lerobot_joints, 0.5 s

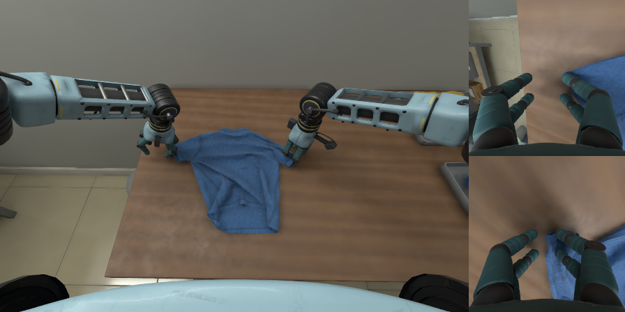R joints 84 40 -110 87 -93 66 89, 504 -201 24, 0 0 -100, -76 66 0, 26, tips 19 -21 131, 19 21 131, -19 21 131, -19 -21 131. L joints 94 30 -126 85 -97 72 -31, 514 248 32, 4 34 -94, 2 -94 -34, 43, tips 19 30 131, 19 -30 131, -19 -29 131, -19 30 131. Torso joints 733. Base. Head 0 57. Camera 125 -1 599, 54 0 -84, 0 -100 0
{"right_j1.pos": 84.4, "right_j2.pos": 39.7, "right_j3.pos": -109.9, "right_j4.pos": 86.8, "right_j5.pos": -93.2, "right_j6.pos": 66.5, "right_j7.pos": 89.5, "right_grip.pos": 23, "right_thumb_x.pos": 18.6, "right_thumb_y.pos": -21.3, "right_thumb_z.pos": 131.2, "right_index_x.pos": 18.6, "right_index_y.pos": 20.9, "right_index_z.pos": 130.9, "right_middle_x.pos": -18.6, "right_middle_y.pos": 21.0, "right_middle_z.pos": 131.0, "right_ring_x.pos": -18.6, "right_ring_y.pos": -21.4, "right_ring_z.pos": 131.3, "left_j1.pos": 94.5, "left_j2.pos": 30.3, "left_j3.pos": -126.2, "left_j4.pos": 85.0, "left_j5.pos": -97.4, "left_j6.pos": 71.7, "left_j7.pos": -31.3, "left_grip.pos": 38, "left_thumb_x.pos": 18.6, "left_thumb_y.pos": 29.6, "left_thumb_z.pos": 131.1, "left_index_x.pos": 18.6, "left_index_y.pos": -29.6, "left_index_z.pos": 130.9, "left_middle_x.pos": -18.6, "left_middle_y.pos": -29.3, "left_middle_z.pos": 131.0, "left_ring_x.pos": -18.6, "left_ring_y.pos": 29.9, "left_ring_z.pos": 130.6, "t1.pos": 732.8, "forward.pos": 0.0, "left.pos": 0.0, "turn_left.pos": 0.0, "pan.pos": -0.1, "tilt.pos": 57.4}

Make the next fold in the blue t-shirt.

{"right_j1.pos": 88.1, "right_j2.pos": 41.8, "right_j3.pos": -108.3, "right_j4.pos": 90.8, "right_j5.pos": -91.8, "right_j6.pos": 70.5, "right_j7.pos": 84.4, "right_grip.pos": 26, "right_thumb_x.pos": 18.6, "right_thumb_y.pos": -22.4, "right_thumb_z.pos": 131.1, "right_index_x.pos": 18.6, "right_index_y.pos": 23.2, "right_index_z.pos": 130.9, "right_middle_x.pos": -18.6, "right_middle_y.pos": 23.2, "right_middle_z.pos": 131.1, "right_ring_x.pos": -18.6, "right_ring_y.pos": -22.7, "right_ring_z.pos": 131.3, "left_j1.pos": 98.3, "left_j2.pos": 36.6, "left_j3.pos": -126.1, "left_j4.pos": 92.3, "left_j5.pos": -97.6, "left_j6.pos": 71.9, "left_j7.pos": -31.1, "left_grip.pos": 39, "left_thumb_x.pos": 18.6, "left_thumb_y.pos": 29.0, "left_thumb_z.pos": 131.2, "left_index_x.pos": 18.6, "left_index_y.pos": -29.5, "left_index_z.pos": 131.0, "left_middle_x.pos": -18.6, "left_middle_y.pos": -29.3, "left_middle_z.pos": 131.0, "left_ring_x.pos": -18.6, "left_ring_y.pos": 30.3, "left_ring_z.pos": 130.7, "t1.pos": 732.8, "forward.pos": 0.0, "left.pos": 0.0, "turn_left.pos": 0.0, "pan.pos": -0.1, "tilt.pos": 57.4}
